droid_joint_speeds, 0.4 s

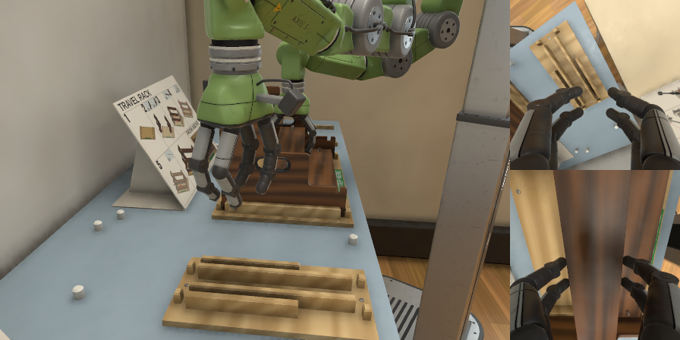R joints -61 9 43 51 133 129 -15, 315 233 114, 1 0 -100, -86 -51 -1, 80, tips 18 -48 146, 18 48 146, -18 48 147, -18 -48 147. L joints 90 24 59 25 127 138 -54, 76 741 245, 0 0 -100, 1 100 0, 36, tips 18 26 146, 18 -26 147, -18 -26 147, -18 26 147. Torso joints 748. Base. Camera -222 1093 458, 56 -73 -38, -79 -61 0

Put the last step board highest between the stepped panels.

[0.02, -0.05, 0.17, -0.01, -0.13, 0.20, -0.15, 0.34, 0.000, 0.000, 0.000, 0.000, 0.000, 0.000, 0.000, 0.000, 0.000, 0.000, 0.000, 0.000, 0.00, 0.00, 0.00, 0.00, 0.00, 0.00, 0.00, 0.72, 0.000, 0.000, 0.000, 0.000, 0.000, 0.000, 0.000, 0.000, 0.000, 0.000, 0.000, 0.000, 0.000, 0.000, 0.000, 0.000]
